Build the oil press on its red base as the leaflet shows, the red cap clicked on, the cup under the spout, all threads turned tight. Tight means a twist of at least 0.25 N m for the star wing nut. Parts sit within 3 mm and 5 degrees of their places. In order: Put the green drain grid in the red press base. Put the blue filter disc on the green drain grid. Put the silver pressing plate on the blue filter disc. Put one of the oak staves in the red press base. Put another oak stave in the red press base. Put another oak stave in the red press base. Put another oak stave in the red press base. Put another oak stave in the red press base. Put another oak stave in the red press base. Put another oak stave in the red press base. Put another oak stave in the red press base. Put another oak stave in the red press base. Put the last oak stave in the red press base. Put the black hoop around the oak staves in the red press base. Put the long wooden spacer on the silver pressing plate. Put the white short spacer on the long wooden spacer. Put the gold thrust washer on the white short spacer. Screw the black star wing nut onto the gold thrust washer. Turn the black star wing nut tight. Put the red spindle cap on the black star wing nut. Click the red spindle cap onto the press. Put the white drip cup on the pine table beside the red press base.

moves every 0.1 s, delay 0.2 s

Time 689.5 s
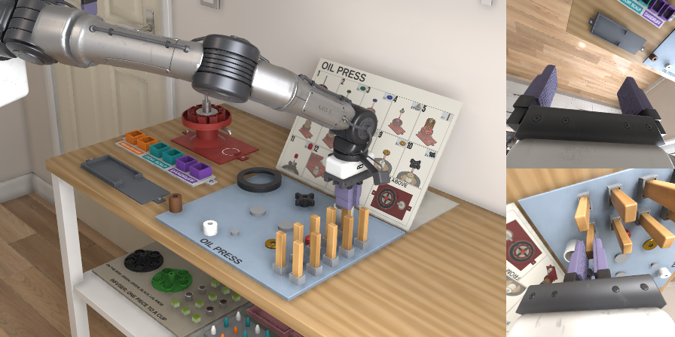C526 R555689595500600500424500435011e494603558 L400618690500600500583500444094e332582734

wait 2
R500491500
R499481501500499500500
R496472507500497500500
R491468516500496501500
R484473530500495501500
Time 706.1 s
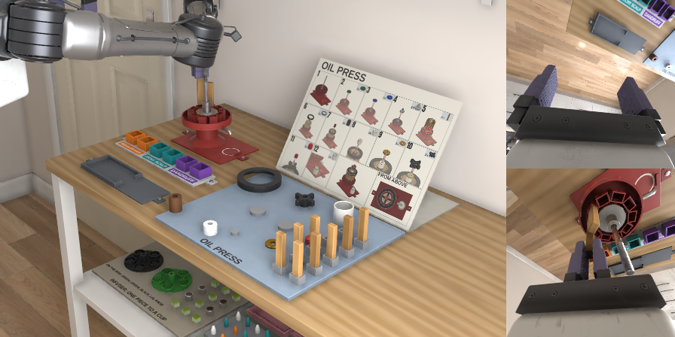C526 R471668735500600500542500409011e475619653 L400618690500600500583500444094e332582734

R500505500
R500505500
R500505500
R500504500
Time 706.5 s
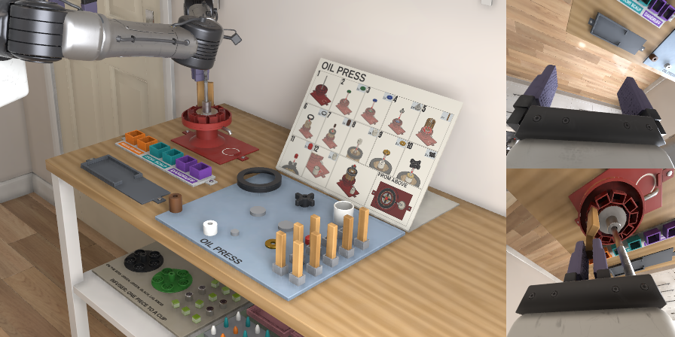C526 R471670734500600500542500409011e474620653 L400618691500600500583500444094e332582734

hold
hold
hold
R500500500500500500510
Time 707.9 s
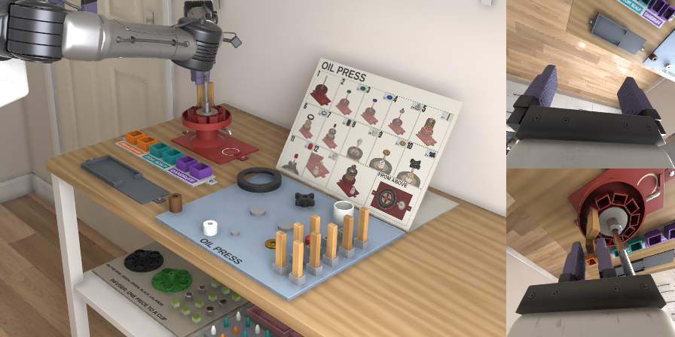C526 R471671734500600500542500409021e474621653 L400618690500600500583500444094e332582734

R501467501500494500500
R501458499500489500500
R503454492500485500500
R507456483500483500506
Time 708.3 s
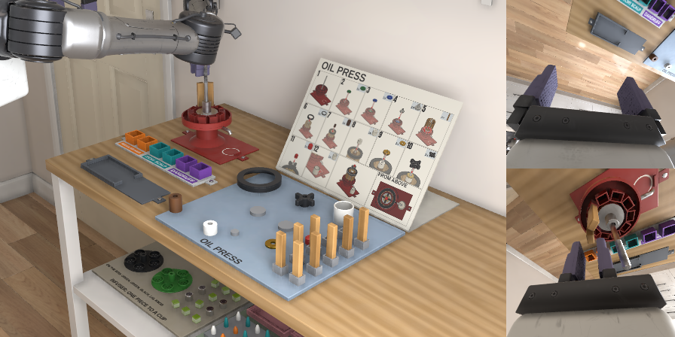C526 R471661735500600501548500412021e476614652 L400618691500600500583500444094e332582734

R513470471500482500500
R517486460500481500500e527493463
R520501452499483500500e528499454
R521509450499484500500e525503452
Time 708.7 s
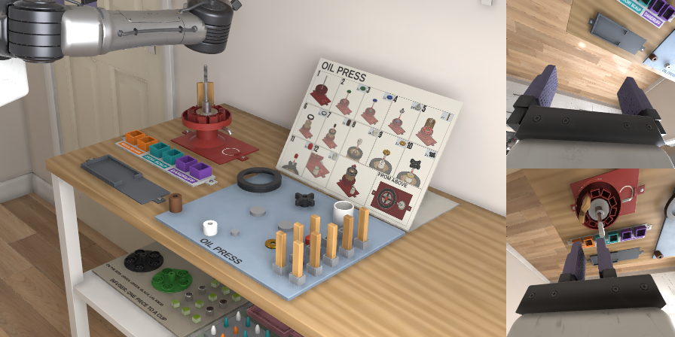C526 R475645725500600501569501427025e486608641 L400618691500600500583500444094e332582734

R522513449499485500500
R522514449500485500500
R521514449500486501500
R521513450499486501500
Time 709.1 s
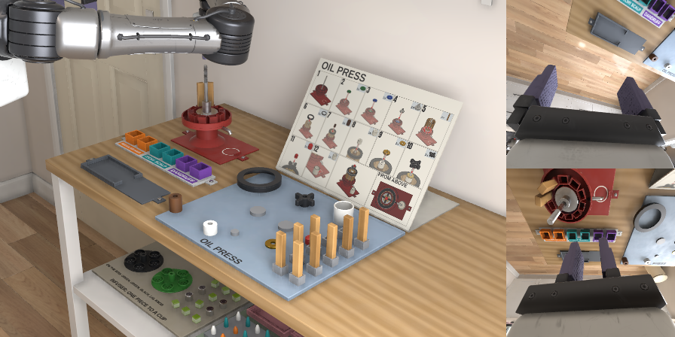C526 R484648703501600501584500446027e495610619 L400617691500600500583500444094e332582734

R522513450499485500500
R522513450500485500500
R521513449500485500500
R521512449500485500500
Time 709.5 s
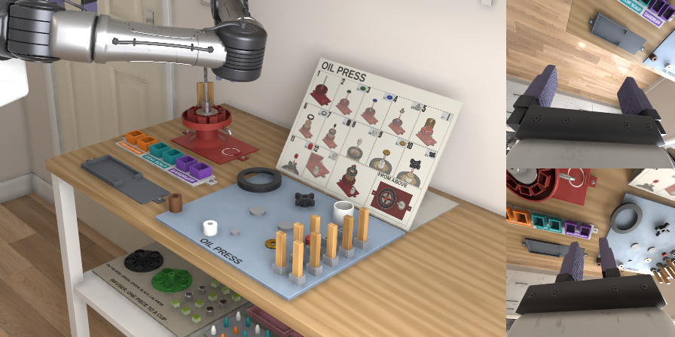C526 R493654682500600500594500466027e499610597 L400618691500600500583500444094e332582734

R522512450500486500500
R522513450499486500500
R521513450499485500500
R521512450500485500500
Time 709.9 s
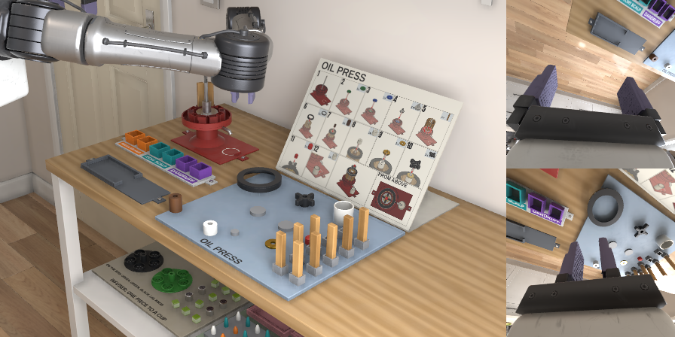C526 R503659659500600501599500488027e498606575 L400618690500600500583500444094e332582734

R521512450500485500500
R521513450500485500500
R521513450500485500500
R522512450500485500500
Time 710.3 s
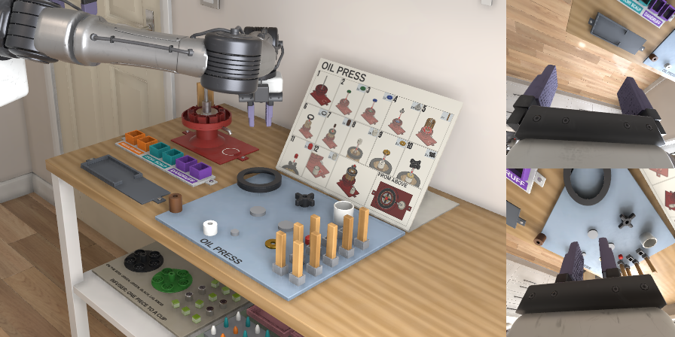C526 R512665637500600500599500511027e494600558 L400618690500600500583500444094e332582734

R522512450500485500500
R522512450500486500500e487487475
R521512449499485500500e487490478
R521512450500485499500
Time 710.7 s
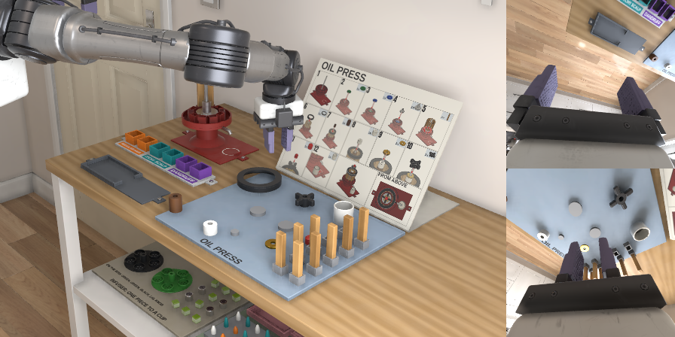C526 R521671616500600500595500533027e488593546 L400618690500600500583500444094e332582734

R521513450500485500500
R521513450500485500500
R520513454500486500500
R517513461500488499500
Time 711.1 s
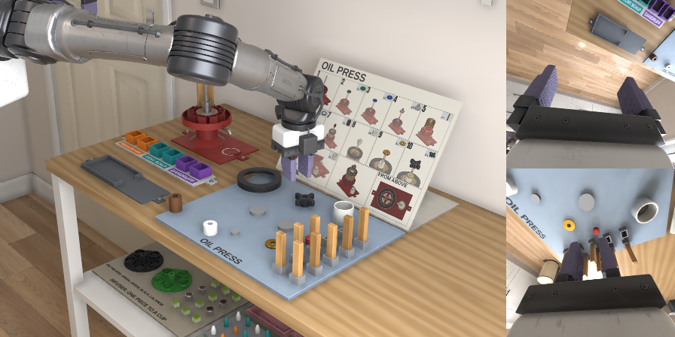C526 R531676594499600500585500553027e484589539 L400618690500600500583500444094e332582734

R511513475499491499500
R505513487499493500500
R501509496500496500500
hold
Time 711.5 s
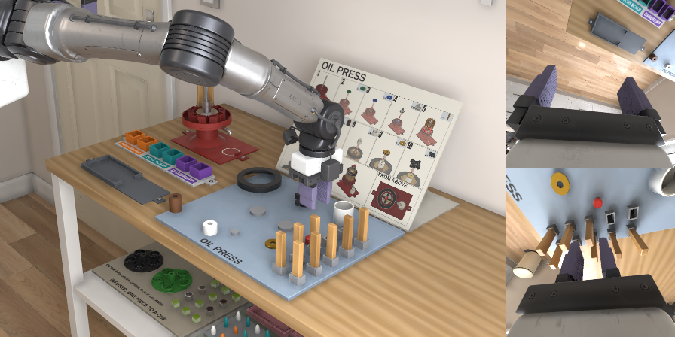C526 R537682579500600500575500566027e484589539 L400618690500600500583500444094e332582734

hold
hold
R500506500
R500512500
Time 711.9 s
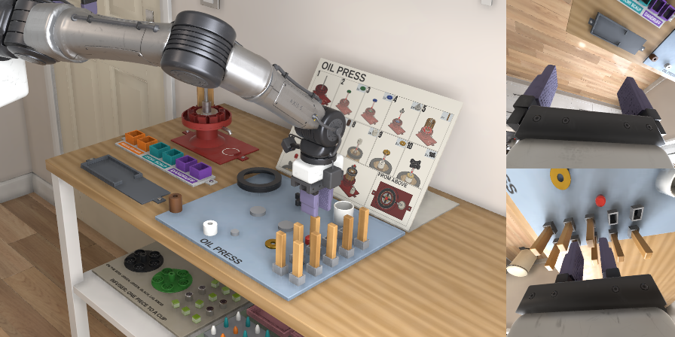C526 R537683579500600500574500567027e484589539 L400618690500600500583500444094e332582734

R500514501500501500500
R500512501
R500507500
R500503499
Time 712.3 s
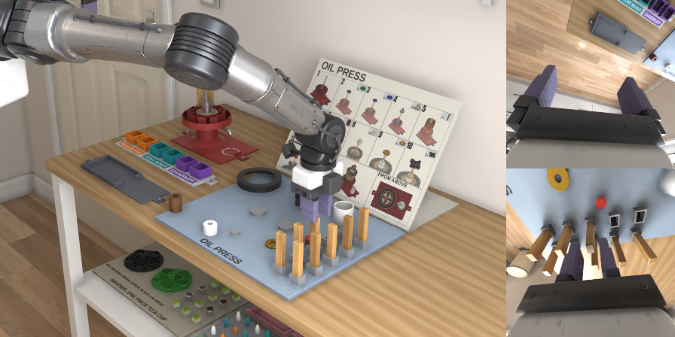C526 R537688579500600500574500567027e485591541 L400618690500600500583500444094e332582734

hold
R500500500500500500473
hold
hold
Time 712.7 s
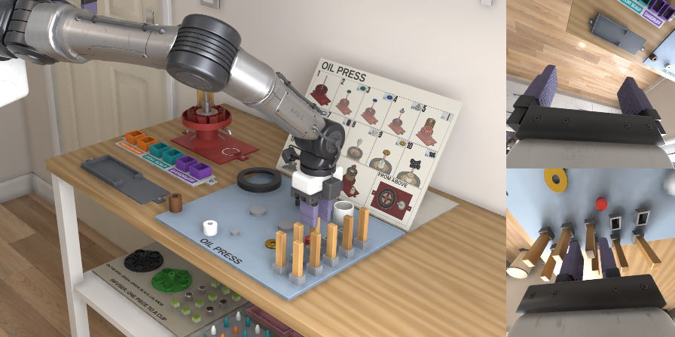C526 R537689578500600500574500567027e485592541 L400618690500600500583500444094e332582734

hold
hold
hold
hold
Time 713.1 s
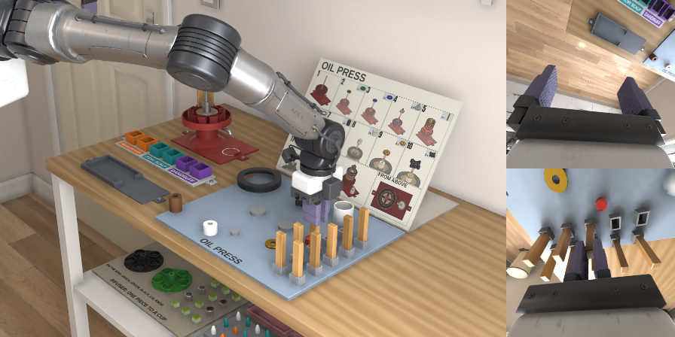C526 R537689579500600500574500567011e485592541 L400618690500600500583500444094e332582734

hold
R500492500
R499482501500501500500
R497472506500504500500
R493467515500507500500e492494489
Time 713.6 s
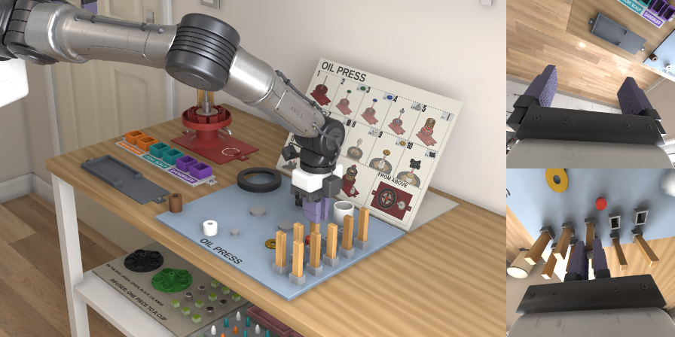C526 R537686579500600500575500566011e484590540 L400618691500600500583500444094e332582734

R487472529500510500500
R481481541500510501500
R478486547500510501500
R478487548500510500500
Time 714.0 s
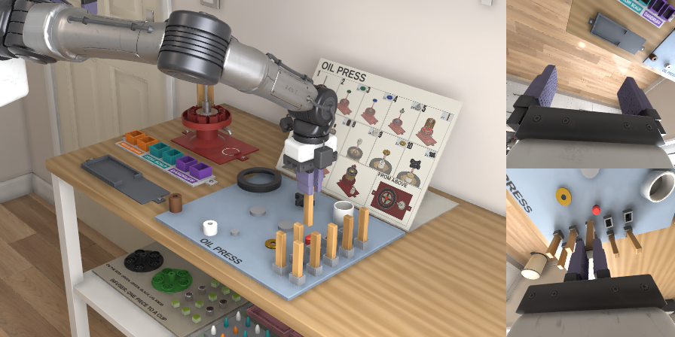C526 R531674590500600500583500556011e483588538 L400618690500600500583500444094e332582734

R478487548500511500500
R478487547500511500500
R478487547500510500500
R478488547501510501500
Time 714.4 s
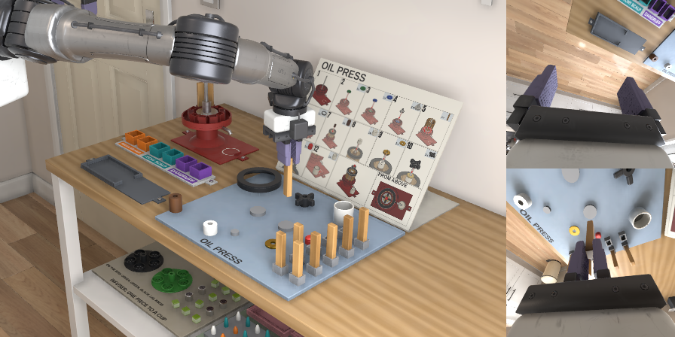C526 R522668611500600499591500542011e487591544 L400618690500600500583500444094e332582734

R478488548501510501500
R479487547500510500500
R478486547500510500500
R478487547500511500500
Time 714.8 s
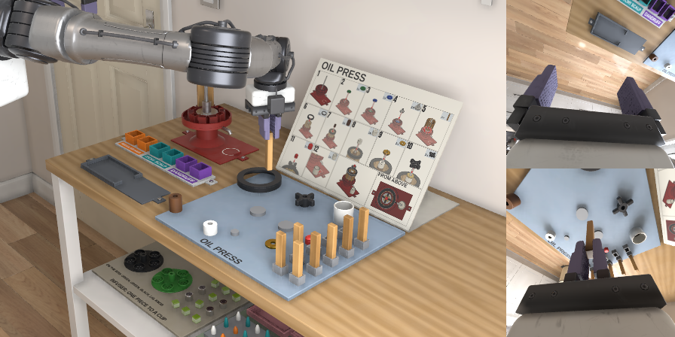C526 R512662631500600500596500528011e493598554 L400618690500600500583500444094e332582734

R478488547500511500500
R478487548500510500500
R478487547500510500500e509510544
R478487547500510500500
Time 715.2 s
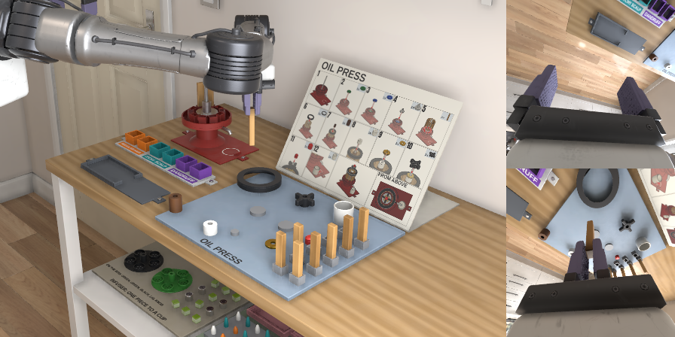C526 R503657652500600500599500512011e498605571 L400618690500600500583500444094e332582734

R479487547500510500500
R478487547500510501500
R478487547501510500500
R478487547501510500500
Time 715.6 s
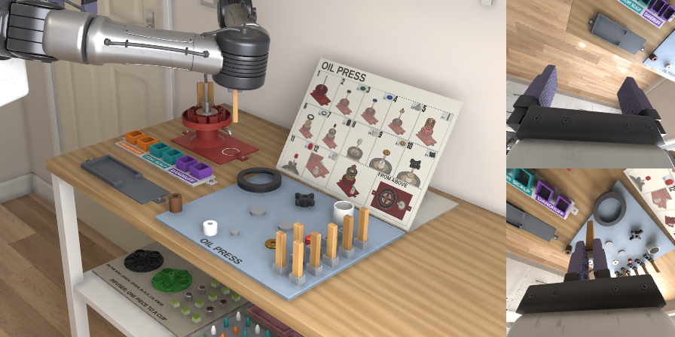C526 R493651673500600499600500497011e500608591 L400618690500600500583500444094e332582734

R478488547500511500500e494500551
R478489548500511500500
R478491548500510500500
R477494548500510500500
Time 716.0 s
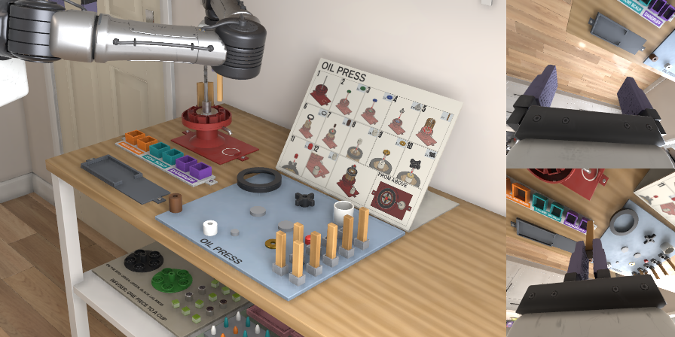C526 R483645693500600500598500481011e497609613 L400618691500600500583501444094e332582734

R477495548501510500500
R478497548501510500500
R478500548500510500500
R479505546500510500500
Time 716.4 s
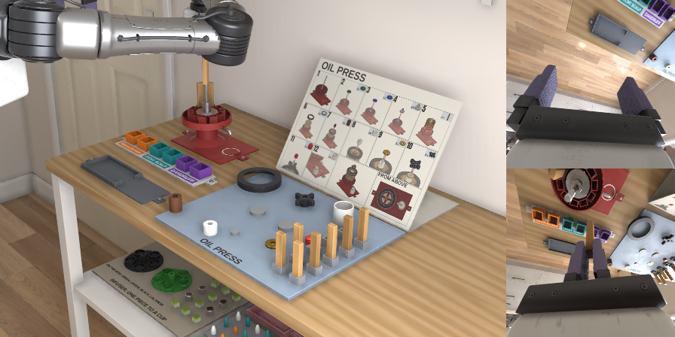C526 R474643714499600500594501466011e489609635 L400618690500600500583500444094e332582734

R484521535501510499500e478505532
R490538521501509499500e485514517
R496545508500505500500e491520506
R499543501e495520500
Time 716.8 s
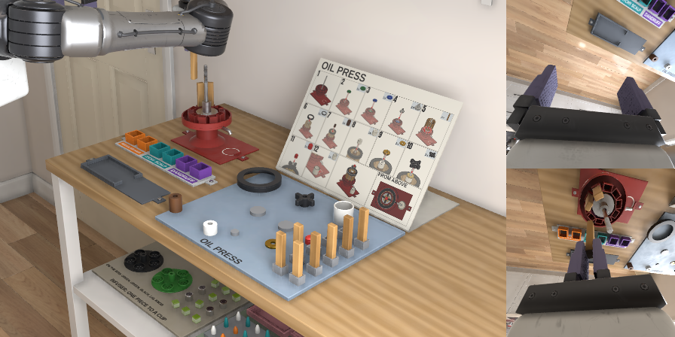C526 R466651730500600500588500453011e479612649 L400618691500600500583501444094e332582734

R501532500
R501521499
R501510500
hold
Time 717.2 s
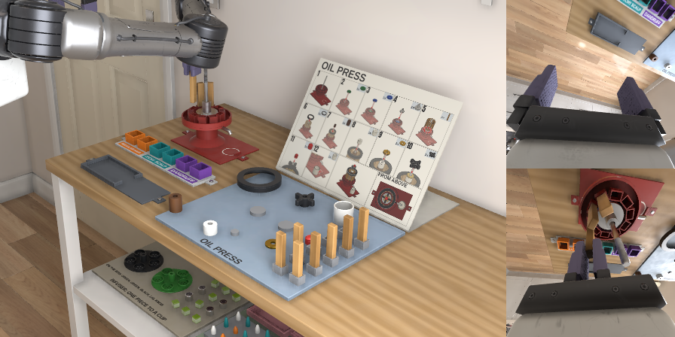C526 R466666730500600500587500452011e477619649 L400618690500600500583500444094e332582734

R500500500
hold
R500500499500501500500
R500501499
R499503499
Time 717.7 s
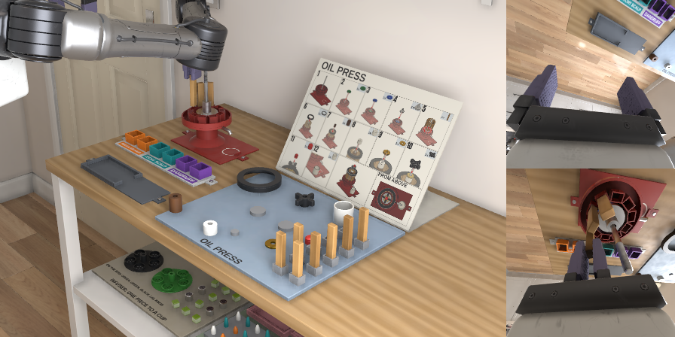C526 R466667730500600500587500451011e477619649 L400618690500600500583500444094e332582734

R499505499
R500505500
R500505500
R500505500
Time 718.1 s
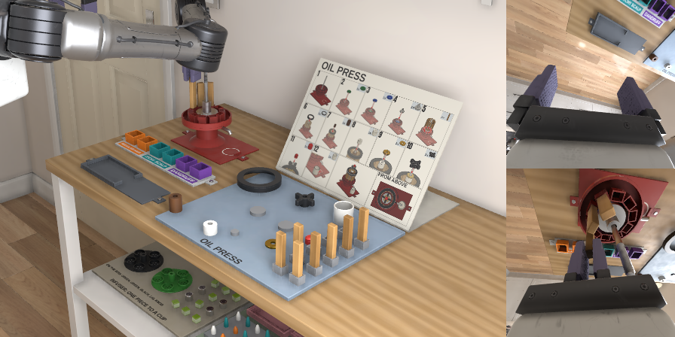C526 R466668730500600500587500451011e477620649 L400618690500600500583500444094e332582734

R500506500
R500506500
hold
hold
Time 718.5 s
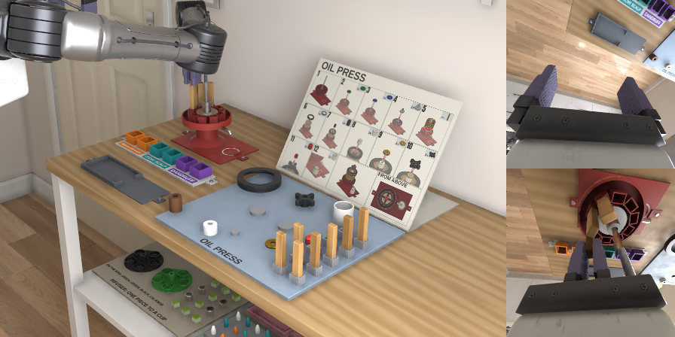C526 R466671730500600500587500451011e477621649 L400618690500600500583500444094e332582734

hold
R500500500500500500510
hold
hold
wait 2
